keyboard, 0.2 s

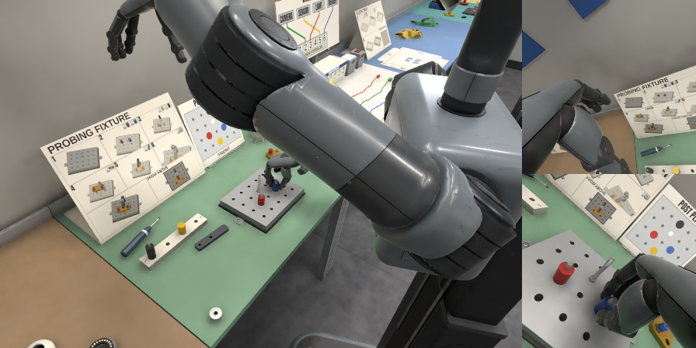R 82 729 859, -4 100 2, -87 -5 50, 13, tips 17 31 123, 25 62 125, 6 60 124, -14 43 57. L -202 250 680, 0 100 0, 98 0 -22, 96, tips 17 13 122, 29 -106 123, 6 -107 125, -18 -107 121. Base. Camera 783, 3 63 78, 100 -4 0

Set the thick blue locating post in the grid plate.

R> f3 x13
